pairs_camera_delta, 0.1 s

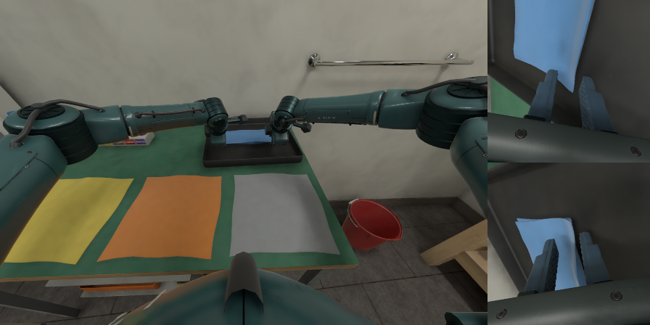R 117 -95 655, -3 24 97, 7 97 -24, 26. L -90 -85 643, -5 25 97, 6 97 -24, 26. Base. Head 0 41. Camera 398, 0 -75 -66

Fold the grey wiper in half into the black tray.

R: position x=-1 y=+0 z=-2 | L: position x=+0 y=+0 z=-1 grip=+1 | base forward=+0 left=+0 turn_left=+0.0 | head pan=+0.1 tilt=+0.0
